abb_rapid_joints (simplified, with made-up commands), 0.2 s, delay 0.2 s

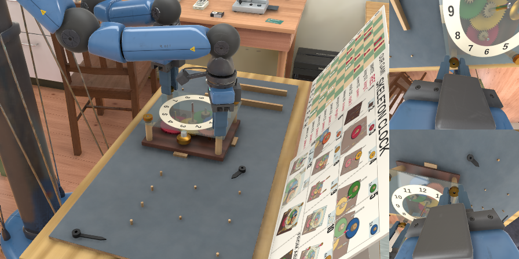R joints -11 32 62 0 -95 -12, 606 -121 103, 0 0 -100, 40 -92 0, 23. L joints -26 5 102 1 -107 12, 418 33 102, 0 0 -100, -24 -97 0, 24. Torso joints 818. Base. Camera 822 -965 685, -26 79 -56, 95 31 0
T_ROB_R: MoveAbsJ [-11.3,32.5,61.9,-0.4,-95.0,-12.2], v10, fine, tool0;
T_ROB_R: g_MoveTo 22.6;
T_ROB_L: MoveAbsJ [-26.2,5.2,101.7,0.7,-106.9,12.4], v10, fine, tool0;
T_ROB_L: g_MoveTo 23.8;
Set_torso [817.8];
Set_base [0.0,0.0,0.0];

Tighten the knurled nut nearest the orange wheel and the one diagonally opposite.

T_ROB_R: MoveAbsJ [-11.3,32.5,61.8,-0.2,-94.7,35.3], v10, fine, tool0;
T_ROB_R: g_MoveTo 0.0;
T_ROB_L: MoveAbsJ [-26.2,5.0,102.0,0.6,-106.8,-35.2], v10, fine, tool0;
T_ROB_L: g_MoveTo 0.0;
Set_base [0.0,0.1,0.0];
